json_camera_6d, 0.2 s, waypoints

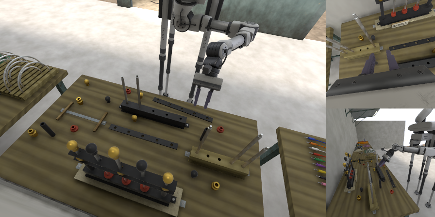R 156 -17 668, -25 96 13, -95 -27 15, 33. Base. Camera 1556, 5 -62 -78
{"arm": {"position": [0.156, -0.017, 0.668], "rotation": [-0.176, 0.086, -0.981, -0.951, -0.273, 0.147], "gripper": 0.033}, "base": [0.000, 0.000, 0.000]}

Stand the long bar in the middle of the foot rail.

{"arm": {"position": [0.202, 0.005, 0.642], "rotation": [-0.176, 0.084, -0.981, -0.952, -0.270, 0.147], "gripper": 0.033}, "base": [0.000, 0.000, 0.000]}
